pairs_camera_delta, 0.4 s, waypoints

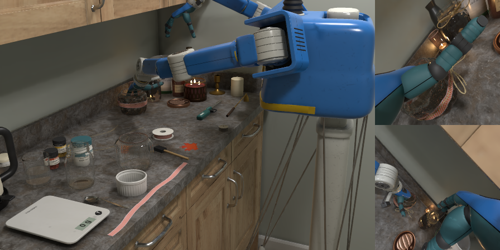R -29 -383 2019, 2 94 34, -95 -9 29, 96, tips 15 -12 123, 21 106 124, 4 106 125. L -212 -74 2044, 3 94 33, 64 23 -73, 47, tips 123 -14 26, 17 -51 126, 3 -100 127. Camera 652, -2 -94 -34

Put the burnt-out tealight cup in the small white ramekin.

R: position x=+0 y=+0 z=-1 rotation rx=+0.1 ry=+0.0 rz=+0.0 | L: position x=-2 y=-47 z=-18 rotation rx=+0.1 ry=+0.0 rz=+0.0 grip=+1 thumb thumb_x=+0 thumb_y=+0 thumb_z=+0 index index_x=+0 index_y=-3 index_z=+1 middle middle_x=+0 middle_y=+3 middle_z=+0
